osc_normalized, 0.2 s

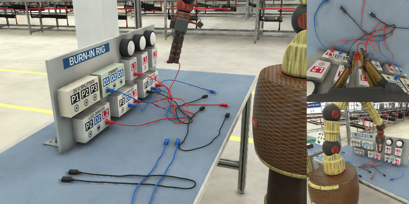R 481 -319 218, 22 -1 -98, 3 100 0, 14. Camera 572 1162 558, 1 -94 -35, -100 1 -4

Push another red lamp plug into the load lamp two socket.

[-0.119, -0.264, 0.052, 0.003, 0.002, -0.190, 1.00]
